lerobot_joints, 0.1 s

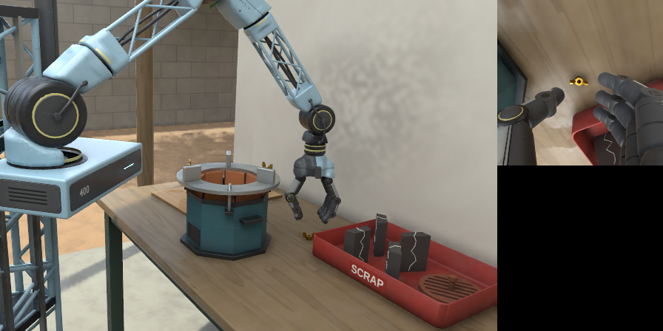R joints -51 48 -15 98 17 36 10, 602 445 84, 3 0 -100, 96 28 2, 47, tips 0 -37 176, 30 35 178, 0 34 179, -30 34 178. Torso joints 480. Base. Camera 679 -915 576, -19 95 -26, 98 21 5
{"j1.pos": -50.6, "j2.pos": 47.7, "j3.pos": -15.0, "j4.pos": 97.9, "j5.pos": 17.4, "j6.pos": 35.5, "j7.pos": 10.0, "grip.pos": 31, "thumb_x.pos": 0.0, "thumb_y.pos": -36.5, "thumb_z.pos": 176.1, "index_x.pos": 30.3, "index_y.pos": 34.7, "index_z.pos": 177.9, "middle_x.pos": 0.0, "middle_y.pos": 34.0, "middle_z.pos": 178.5, "ring_x.pos": -30.3, "ring_y.pos": 34.3, "ring_z.pos": 178.0, "t1.pos": 480.4, "forward.pos": 0.0, "left.pos": 0.0, "turn_left.pos": 0.0}

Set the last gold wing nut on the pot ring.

{"j1.pos": -50.0, "j2.pos": 49.5, "j3.pos": -14.2, "j4.pos": 98.0, "j5.pos": 18.2, "j6.pos": 33.0, "j7.pos": 9.4, "grip.pos": 32, "thumb_x.pos": 0.0, "thumb_y.pos": -36.4, "thumb_z.pos": 176.0, "index_x.pos": 30.3, "index_y.pos": 34.5, "index_z.pos": 178.2, "middle_x.pos": 0.0, "middle_y.pos": 34.2, "middle_z.pos": 178.5, "ring_x.pos": -30.3, "ring_y.pos": 34.7, "ring_z.pos": 178.3, "t1.pos": 480.8, "forward.pos": 0.0, "left.pos": 0.0, "turn_left.pos": 0.0}
